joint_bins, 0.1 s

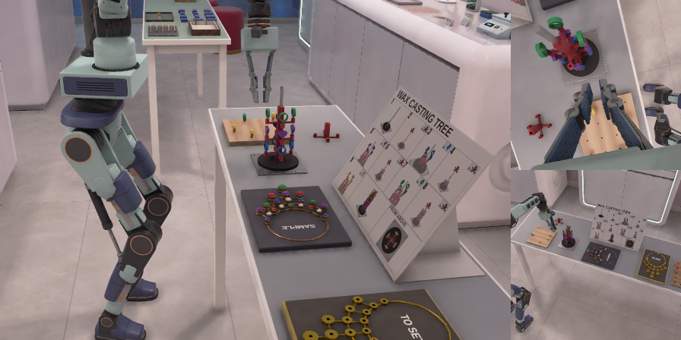R joints 71 50 73 100 -69 73 100, 502 -269 172, 6 -28 -96, -98 -20 -1, 16. Torso joints 387. Base. Camera 516 -1766 658, -1 90 -43, 100 3 3

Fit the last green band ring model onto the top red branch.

124 126 128 138 127 125 141 37 126 128 128 128
